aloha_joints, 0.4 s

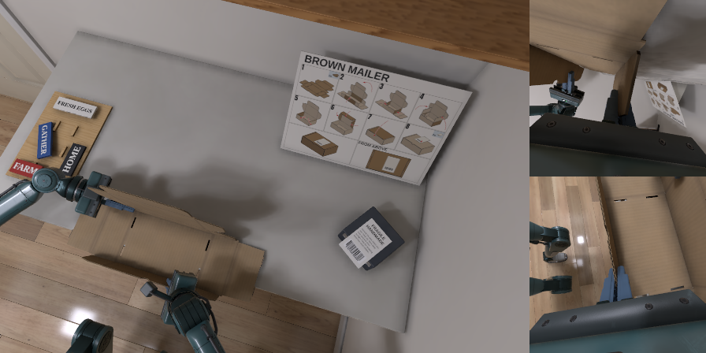R joints 113 57 -123 119 107 -40 -48, 432 -140 838, 19 53 -83, 96 7 26, 3. L joints 62 33 -60 73 127 -56 105, 573 39 866, 10 -94 -33, 99 7 9, 3. Torso joints 261. Base. Camera 451 -385 1792, 33 12 -93, 36 -93 0
[1.079, 0.573, -1.056, 1.277, 2.209, -0.974, 1.829, 0.02, 1.978, 0.999, -2.150, 2.071, 1.867, -0.693, -0.846, 0.02, 0.261, 0.000, 0.000, 0.000]

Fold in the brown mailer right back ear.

[1.092, 0.535, -1.060, 1.190, 2.231, -1.036, 1.868, 0.00, 1.978, 1.016, -2.148, 2.085, 1.853, -0.676, -0.848, 0.00, 0.260, 0.000, 0.000, 0.000]
